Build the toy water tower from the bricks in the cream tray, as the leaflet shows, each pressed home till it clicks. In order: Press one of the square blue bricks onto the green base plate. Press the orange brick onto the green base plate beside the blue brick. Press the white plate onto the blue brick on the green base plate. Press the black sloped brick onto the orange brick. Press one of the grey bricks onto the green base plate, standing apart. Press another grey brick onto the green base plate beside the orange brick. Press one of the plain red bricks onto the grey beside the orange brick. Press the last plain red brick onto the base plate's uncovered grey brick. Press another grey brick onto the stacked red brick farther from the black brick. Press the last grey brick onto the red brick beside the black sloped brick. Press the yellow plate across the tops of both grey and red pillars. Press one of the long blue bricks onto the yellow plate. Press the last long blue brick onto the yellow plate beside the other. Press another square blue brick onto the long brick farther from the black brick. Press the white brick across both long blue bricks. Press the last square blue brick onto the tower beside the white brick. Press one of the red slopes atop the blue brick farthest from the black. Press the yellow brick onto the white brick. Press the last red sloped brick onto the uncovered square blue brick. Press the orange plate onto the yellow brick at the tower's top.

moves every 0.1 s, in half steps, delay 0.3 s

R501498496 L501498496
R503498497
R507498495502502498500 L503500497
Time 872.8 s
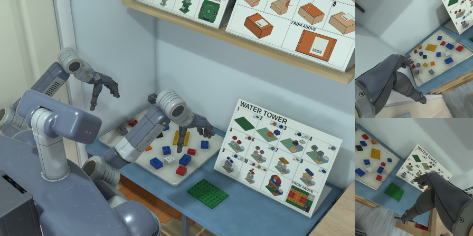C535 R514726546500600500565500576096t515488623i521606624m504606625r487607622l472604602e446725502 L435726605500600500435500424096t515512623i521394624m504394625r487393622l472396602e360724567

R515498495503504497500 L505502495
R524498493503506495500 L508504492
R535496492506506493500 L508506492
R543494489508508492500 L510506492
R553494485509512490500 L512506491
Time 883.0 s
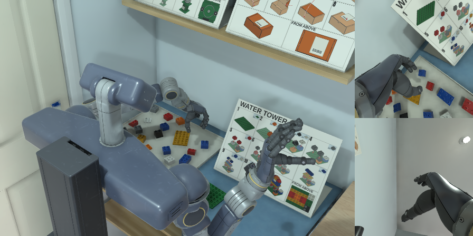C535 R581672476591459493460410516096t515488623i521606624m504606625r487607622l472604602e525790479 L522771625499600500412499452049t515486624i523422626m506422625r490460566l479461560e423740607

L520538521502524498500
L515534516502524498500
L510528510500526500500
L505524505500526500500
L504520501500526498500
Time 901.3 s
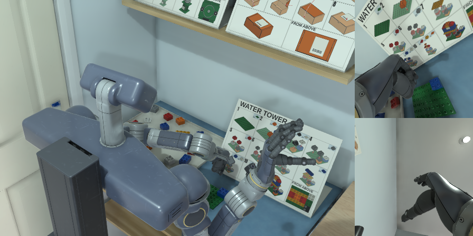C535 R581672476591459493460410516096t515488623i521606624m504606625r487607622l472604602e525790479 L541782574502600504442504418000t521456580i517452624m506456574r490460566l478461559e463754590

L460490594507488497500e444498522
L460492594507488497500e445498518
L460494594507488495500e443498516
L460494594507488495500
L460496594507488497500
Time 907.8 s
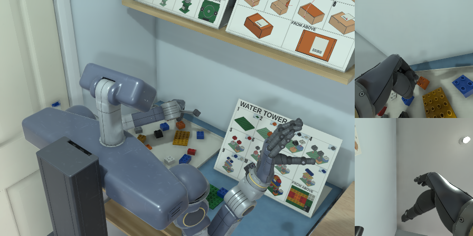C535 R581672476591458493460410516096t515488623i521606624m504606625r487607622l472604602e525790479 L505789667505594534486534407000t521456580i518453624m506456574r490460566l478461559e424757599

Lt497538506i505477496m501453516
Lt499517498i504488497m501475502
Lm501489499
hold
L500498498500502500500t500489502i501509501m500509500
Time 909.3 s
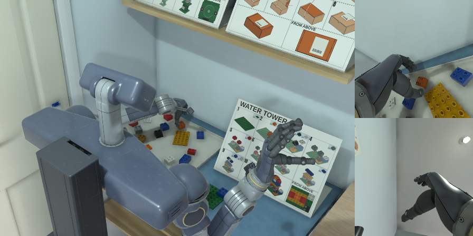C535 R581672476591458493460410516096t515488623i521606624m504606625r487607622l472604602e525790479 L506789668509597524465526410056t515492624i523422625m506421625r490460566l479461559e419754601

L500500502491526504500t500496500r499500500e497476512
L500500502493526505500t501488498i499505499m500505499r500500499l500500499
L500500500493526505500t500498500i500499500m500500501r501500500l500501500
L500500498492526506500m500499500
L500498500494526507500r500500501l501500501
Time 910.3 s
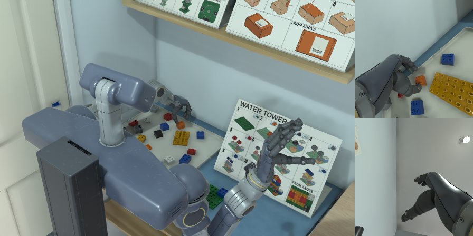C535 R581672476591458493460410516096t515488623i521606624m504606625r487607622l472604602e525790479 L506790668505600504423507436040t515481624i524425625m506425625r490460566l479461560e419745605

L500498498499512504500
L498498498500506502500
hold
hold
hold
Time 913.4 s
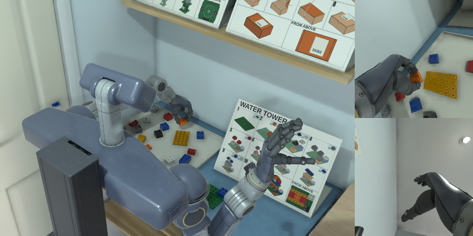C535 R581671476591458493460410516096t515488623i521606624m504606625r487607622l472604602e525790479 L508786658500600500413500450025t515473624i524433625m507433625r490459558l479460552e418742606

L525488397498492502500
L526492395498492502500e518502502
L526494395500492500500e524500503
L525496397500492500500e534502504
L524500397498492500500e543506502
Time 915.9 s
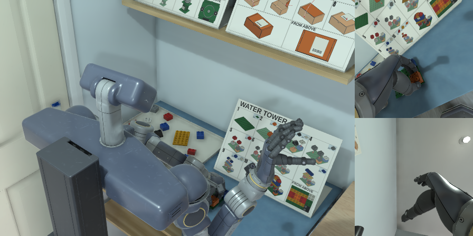C535 R581672476591459493460410516096t515488623i521606624m504606625r487607622l472604602e525790479 L536795549500600499433499426025t515473624i524433625m507433625r490458556l478459551e467753588

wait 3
L496498501
Lt505464485r500499499
hold
L498500500
hold
hold
L498500502500498500500
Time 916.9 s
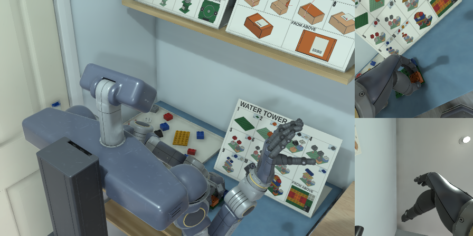C535 R581672476591459493460410516096t515488623i521606624m504606625r487607622l472604602e525790479 L535795549500600499433499426025t516473624i524433625m507433625r490457556l478459551e467753588

L496504501
L496506499
L496508499
L496506501
hold
hold
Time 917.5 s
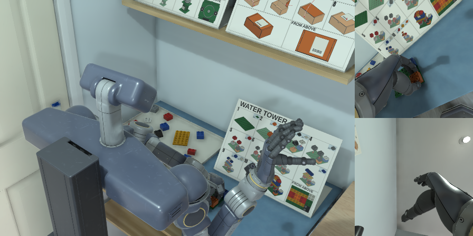C535 R581672476591459493460410516096t515488623i521606624m504606625r487607622l472604602e525790479 L535796549500600499434499425025t516473624i524433625m507433625r490457556l478459551e466754588

L497502497
L498502498
L500502498
L500502500
L500504502
L498512502
L496522499e496502501
L496520499
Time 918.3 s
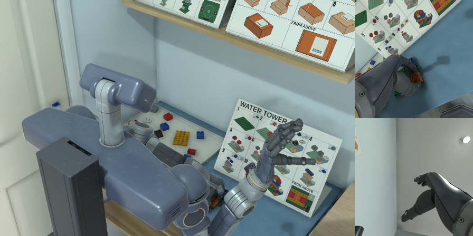C535 R581672476591459493460410516096t515488623i521606624m504606625r487607622l472604602e525790479 L535796549500600499434499425025t516474624i524433625m507433625r490457556l478459551e466754588

hold
hold
L498518500
L498520500
L496520499
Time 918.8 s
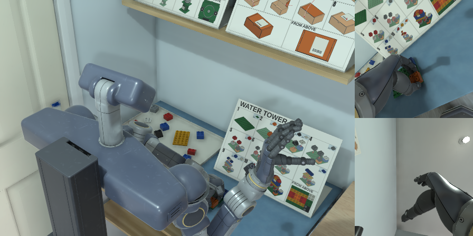C535 R581672476591458493460410516096t515488623i521606624m504606625r487607622l472604602e525790479 L535797549501600500434500425025t516474624i524434625m507434625r490457556l478459551e466754588

hold
L496510499
L496500499t502472490i498513496m499513495
L496500499t501490498i499505499m499505499
L496500499t500501500i500499500m500499500
Lt500502500i500498500m500498500
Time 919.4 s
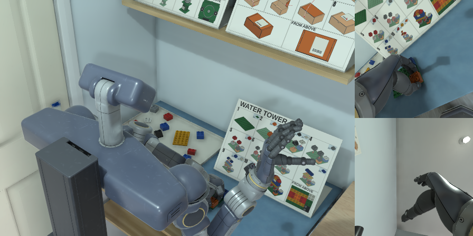C535 R581672476591459493460410516096t515488623i521606624m504606625r487607622l472604602e525790479 L535797549500600499434500425025t516474624i524434625m507434625r490457556l478459551e466754588

Lt500503500i500497500m500497500
Lt500503500i500496500m500496500
Lt500504500i500495500m500496500r500502504l500500503
Lt500502500i500498500l500501503
Lr500502507l501502506
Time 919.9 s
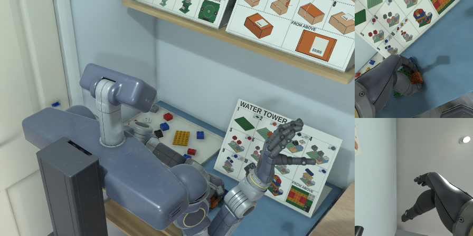C535 R581672476591459493460410516096t515488623i521606624m504606625r487607622l472604602e525790479 L535797549500600499434499425032t515478624i524430625m507430625r490457556l478459551e466754588

Ll500501504
Lt500499500r500500504l500500503
Lm499500500r500500502l500500502
Lr500500502
L498498500r500500502
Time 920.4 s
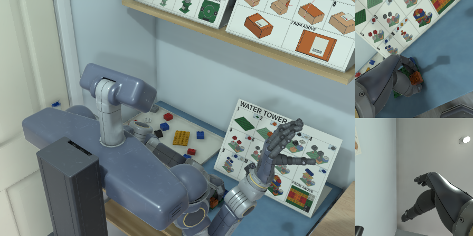C535 R581672476591459493460410516096t515488623i521606624m504606625r487607622l472604602e525790479 L535797549500600499434499425037t515480624i524428625m507427625r490460563l478460557e466754588

L498492500l501500501
L498482500
L498472500
L498466500
L498472500
L498484500
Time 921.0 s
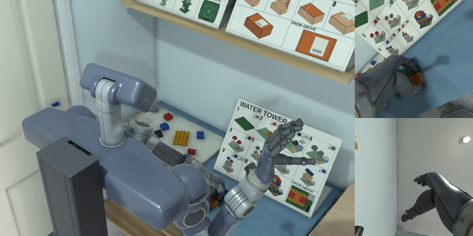C535 R581672476591459493460410516096t515488623i521606624m504606625r487607622l472604602e525790479 L535795549500600499434499425037t515479624i524428625m506427625r490459566l479460559e466753588

hold
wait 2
Lt500501500i500498500m500501500
Lt499508502i498490502m500508496
Lt499519502i495478502m499521480
Lt500527499i494475499m500527461
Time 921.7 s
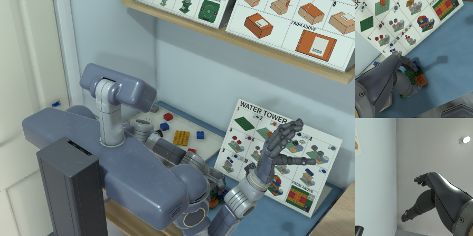C535 R581672476591459493460410516096t515488623i521606624m504606625r487607622l472604602e525790479 L535790549500600499434499425037t515479624i524428625m506427625r490459566l479460559e467751589

Lt501524497i494479496m501518457
Lm501507473
hold
Li499498499m500500497
hold
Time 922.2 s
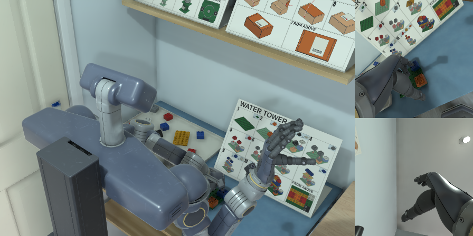C535 R581672476591459493460410516096t515488623i521606624m504606625r487607622l472604602e525790479 L535790549500600499434499425066t515509624i517399625m506456580r490459566l479460559e467751589

L496492501500498500500t499492501i499508501
L492480506500496500500t500489501i500516500
L486472524500492500500t500486500i500516496e493486515
L475468548500486500500t500489496i500514488e478484526
L463470565500482500500t500488489i501512484e460490532
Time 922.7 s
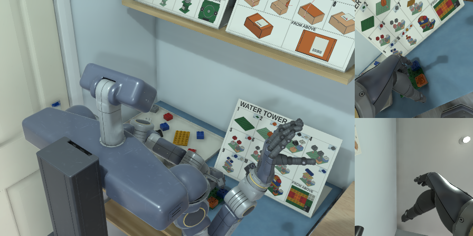C535 R581672476591459493460410516096t515488623i521606624m504606625r487607622l472604602e525790479 L535789550500600499434499425064t515507624i515400625m506456575r490459566l479460559e468751589

L455474580500478500500t500488484i501510488e447494533
L451480587500474500500t501490487i502510495e440498531
L451484589500472500500t501488492i500503499e438500529
L451488589502472500500t500494498e437500527
L451490589502472500500t500496498i501507498m500500498r500500499l500500499e437498523
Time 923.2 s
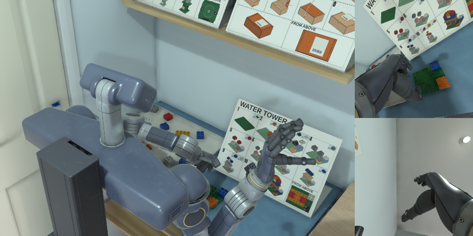C535 R581672476591459493460410516096t515488623i521606624m504606625r487607622l472604602e525790479 L526781566500600499448499415031t516486611i516424608m506456575r490459566l479460559e459748596

L450492591500472500500t500501500i500503500m500500499r500501500l500501500e434498518
L450494591500472500500t500499500e438498512
L451496589502472500500i500500501m500500501l500500501e442498509
L451498589502472500500t500493498i501508497m500500499r500499498l500499499e447498506
L453498590500472500500t501499500i500499500m500500501r500499500l500500501e450498505
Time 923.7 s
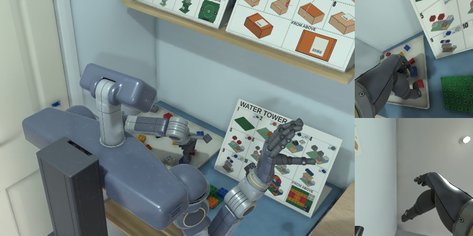C535 R581672476591459493460410516096t515488623i521606624m504606625r487607622l472604602e525790479 L513779592500600499472499404020t516479606i517431607m506456573r490460566l479461559e441748602

L453500590500474500500l500500501e454496502
L451502589502474500500m500500501r500500501e459496501
L451502589502472500500i500499500e465496500
L453504590502472500500e471494500
L453506590502472500500e475494501
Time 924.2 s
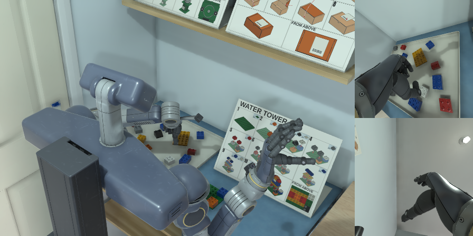C535 R581672476591459493460410516096t515488623i521606624m504606625r487607622l472604602e525790479 L500779617500600499498499400017t517476606i517430608m506456574r490459566l478461560e426748604

L451508589500472500500e482496500
L451508587500472500500e487494501
L451510587502472500500e493490503
L453514588502474500500e499490504
L453516588502474500500e505492503
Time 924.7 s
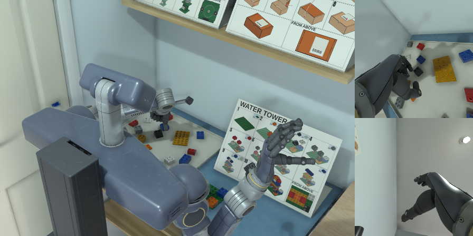C535 R581672476591459493460410516096t515488623i521606624m504606625r487607622l472604602e525790479 L487781643500600499525499403018t517476607i517430607m506456574r490460566l478461560e418747604

L453520588502472500500e515492506
L457524580502472500500e521492505
L461528571502474498500e527492506
L471530555502478498500
L482530535502482500500
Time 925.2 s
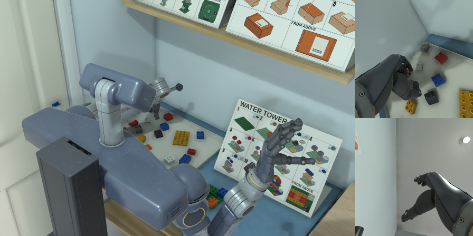C535 R581672476591458493460410516096t515488623i521606624m504606625r487607622l472604602e525790479 L473786668500600499550499413018t517476607i517430607m506456574r490460566l478461560e418744605

L492524517502488500500
L497514505502494500500
L500506500502496500500
hold
hold
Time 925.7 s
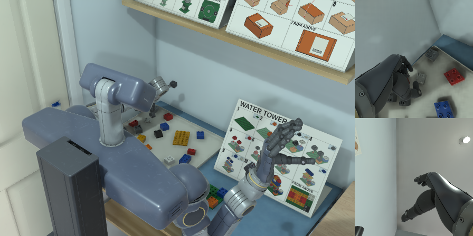C535 R581672476591459493460410516096t515488623i521606624m504606625r487607622l472604602e525790479 L467794679500600499564499423018t517476607i517430607m506456574r490460566l478461560e425743606

hold
hold
hold
L501498496
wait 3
L500506498500502500500
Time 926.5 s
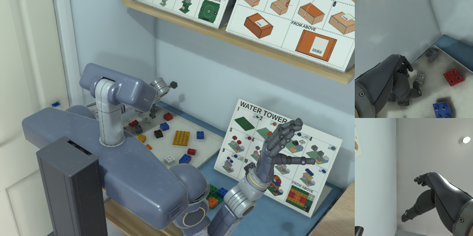C535 R581672476591458493460410516096t515488623i521606624m504606625r487607622l472604602e525790479 L468794679500600500565500424018t517476607i517430607m506456574r490460566l478461560e426743606

L500512500
L500520500
L500524498
L499524496
L498518498
L500512498
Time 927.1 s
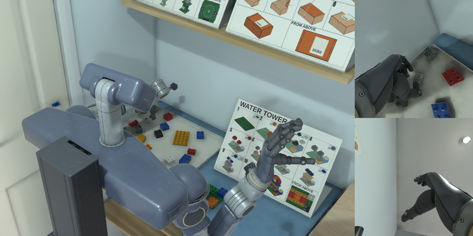C535 R581672476591458493460410516096t515488623i521606624m504606625r487607622l472604602e525790479 L468797680500600500564500423018t517476607i517430607m506456574r490460566l478461560e426745605

L500508498
L498504498
hold
Lt500496500i500504500
Lt500495500i500505500
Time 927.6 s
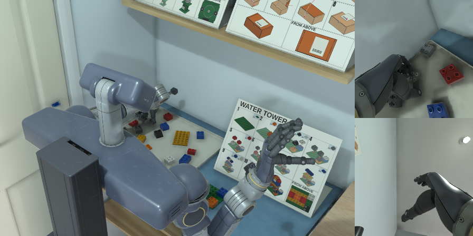C535 R581672476591458493460410516096t515488623i521606624m504606625r487607622l472604602e525790479 L468802679500600500564500423018t517476607i517430607m506456574r490460566l478461560e427747605

hold
Lt500499499i500502499
Lt500497498i501504498m500500498r500500498l501500498
Lm500500497r500500497
Lt501495499i501504499m500500497l501500497
Lt501495498i501505498m500500497r500500497
Lt501494498i501506498m500500497r500500497l500500498
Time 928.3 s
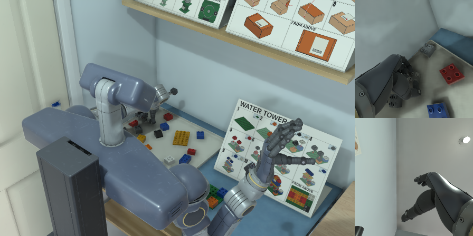C535 R581672476591458493460410516096t515488623i521606624m504606625r487607622l472604602e525790479 L468802679500600500564500423015t517475607i517432607m506456574r490460566l479461560e427747604

Lt500493498m500500497l500500498
Li501507498m500500497r500499498l500500498
Lt500492497i501508497m500500497r500499498l500499498
hold
L500498498t501490496i501509496m500499498r499499498l500499498
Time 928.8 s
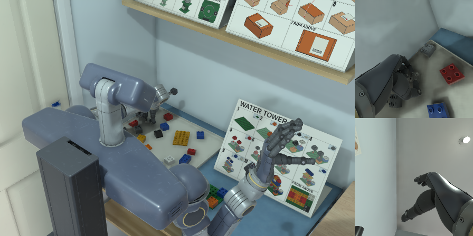C535 R581672476591458493460410516096t515488623i521606624m504606625r487607622l472604602e525790479 L468802679500600500564500423015t517475607i518432607m506456569r490460561l479461556e427747604

L501486494500502500500
L507472485500504500500i502510496m500499498r500499498l500499498
L520460466500506500500
L533456446500508500500e487494503
L543460428500510500500m500500499r500499499l500499499e491496502
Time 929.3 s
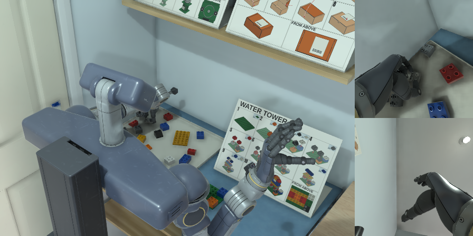C535 R581672476591458493460410516096t515488623i521606624m504606625r487607622l472604602e525790479 L468800679500600500563500423015t517475607i517432608m506455565r490458558l478459553e427747605

L552464417500512500500e500504498
L557470412500512500500e511504498
L557476410498512500500e519506498
L558480409498514500500e525506498
L558484409498514500500e531506497
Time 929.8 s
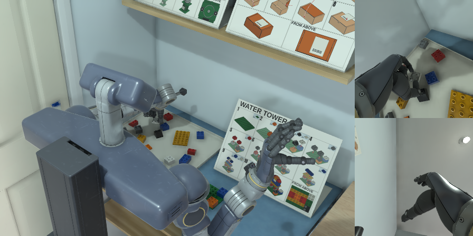C535 R581671476591458493460410516096t515488623i521606624m504606625r487607622l472604602e525790479 L480790661500600501556500417016t518475607i518433608m506455563r490457556l478458551e423746605

L558486409500512502500e540506497
L558488409500512502500e544506496
L558488409498514500500e546504494
L557490410498514500500e551504491
L557492410500512500500e555492494
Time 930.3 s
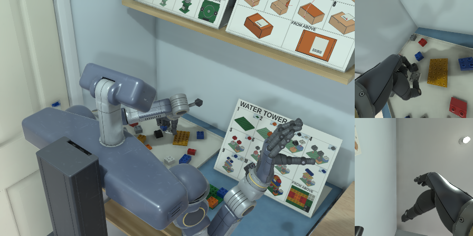C535 R581672476591458493460410516096t515488623i521606624m504606625r487607622l472604602e525790479 L496785637500600501545501411016t518475607i518433608m506455563r490457556l478458551e430748604

L558494409500512500500e557470501
L555496410498512500500e561456502
L555498410498514500500e565458494
L557498410498514500500e569466485
L557500410498512500500e573472476
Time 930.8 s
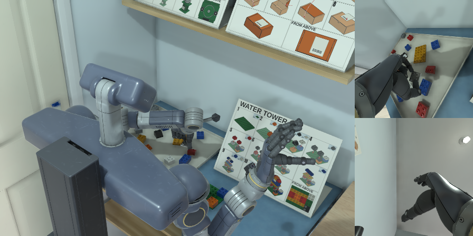C535 R581672476591459493460410516096t515488623i521606624m504606625r487607622l472604602e525790479 L512783611500600501534501406016t518475607i518433608m506455563r490457556l478458551e445746603

L555502410500512500500e574464472
L555506410500514500500e575452468
L555510410500514500500e575450460
L555512412498514500500e570448454
L549514421498512500500e563454451
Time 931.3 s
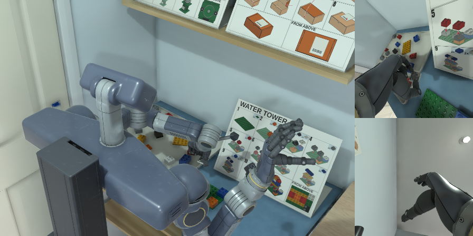C535 R581672476591459493460410516096t515488623i521606624m504606625r487607622l472604602e525790479 L528784587500600500522500402016t518475607i518433608m506455563r490457556l478458551e464736598

L540518433500510498500e550478452
L530520449500510498500e533500462
L521524464498508500500e523512470
L511522478
L504520491
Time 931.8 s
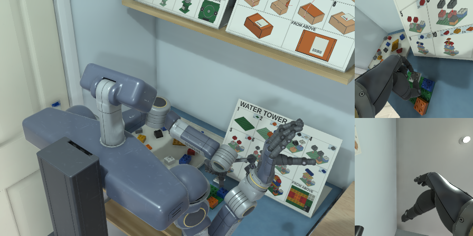C535 R581672476591459493460410516096t515488623i521606624m504606625r487607622l472604602e525790479 L542789565500600501510501401016t518475607i518433608m506455563r490457556l478458551e483724585

L500514498500502500500
L498508500
hold
hold
hold
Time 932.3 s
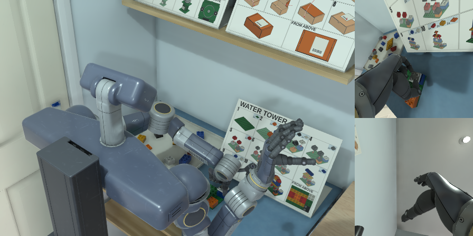C535 R581672476591459493460410516096t515488623i521606624m504606625r487607622l472604602e525790479 L545794561499600500507500400016t518475607i518433608m506455563r490457556l478458551e487727580

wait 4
L496500501
hold
hold
hold
L498500502
L498502502500498500500
L498506502
L496508499
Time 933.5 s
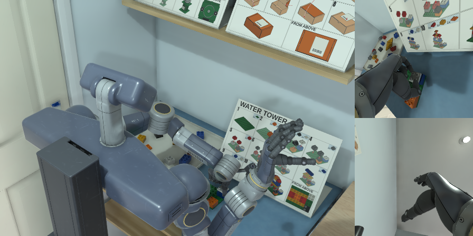C535 R581672476591459493460410516096t515488623i521606624m504606625r487607622l472604602e525790479 L545794561499600500507500400016t518475607i518433608m506455563r490457556l478458551e486728580

L496506501
L494502499
L496502499
L500500498
hold
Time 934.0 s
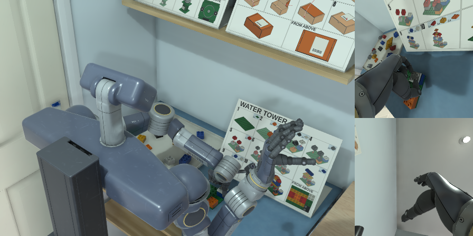C535 R581672476591459493460410516096t515488623i521606624m504606625r487607622l472604602e525790479 L545796562499600500508500400016t518475607i518433607m506455563r490457556l478458551e486728580

L502500502
L499500504
L495502503
L494512501
L494520499
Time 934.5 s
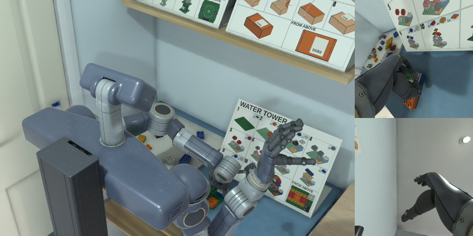C535 R581672476591459493460410516096t515488623i521606624m504606625r487607622l472604602e525790479 L545796562499600500508500400016t518475607i518433608m506455563r490457556l478458551e486729580

L496518499
L496514499
L496514499
hold
hold
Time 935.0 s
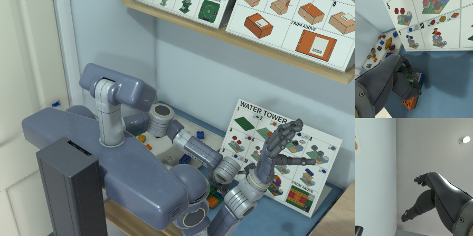C535 R581672475591458493460410516096t515488623i521606624m504606625r487607622l472604602e524790479 L545797562500600500508500400016t518475606i518432607m506455563r490457556l478458551e486729580

hold
L496516499
L496518499
hold
L496516499
L496506499
L496498499t500492498i501508498e502492500
L496498499t500497499i500503499
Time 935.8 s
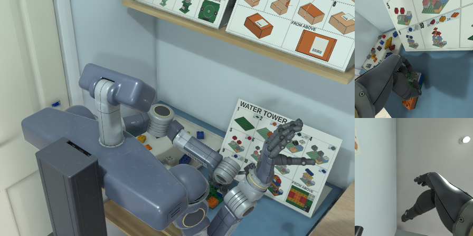C535 R581672476591458493460410516096t515488623i521606624m504606625r487607622l472604602e524790479 L545797562500600500508500400016t518475606i518432606m506455563r490457556l478458551e486730579

Lt500501499i500499499
Lt500502499i500498499
hold
L496498499i500499501m500501502r500501502l500501501
Li499499501m500501506r500502503l500502503
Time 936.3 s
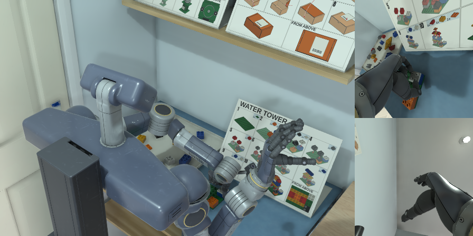C535 R581672476591459493460410516096t515488623i521606624m504606625r487607622l472604602e526790480 L545797562499600500508500400016t518475606i518432606m506455563r490457556l478458551e487729580

Lt499501501i499499501r500503504l501502506
Lm500500506r500501506l500501504
Li500499501m500500506l500500502
Lr500500504l500500502
L498498500
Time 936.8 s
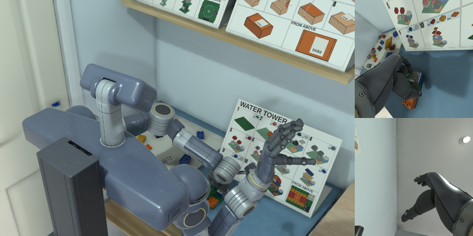C535 R581672476591459493460410516096t515488623i521606624m504606625r487607622l472604602e525790479 L544797562499600500508500400019t517477606i517430607m506456569r490460560l478460555e486729580

L498490500r500500502
L498480500l501500501
L498468500
L498460500
L498468502l500501501
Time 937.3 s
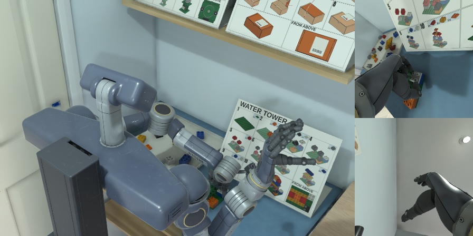C535 R581672476591459493460410516096t515488623i521606624m504606625r487607622l472604602e525790479 L545796561499600500508500400020t517478606i517429608m506456574r490460566l478460558e486728580

L498482502
L498490500
L496496499
hold
hold
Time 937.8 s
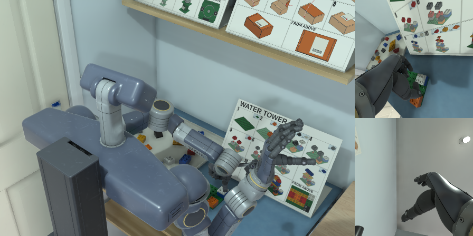C535 R581672476591459493460410516096t515488623i521606624m504606625r487607622l472604602e525790479 L545788562499600500508500400020t517478606i517429608m506456574r490460566l479461559e486725581

hold
Lt500502504i500496506m500500505
Lt501510513i501486515m499495523
Lt502523517i501474516m498478542
Lt498530512i506473509m499446543
Lt498523503i506485502m499446526
Lt498512499i505493499m502465506
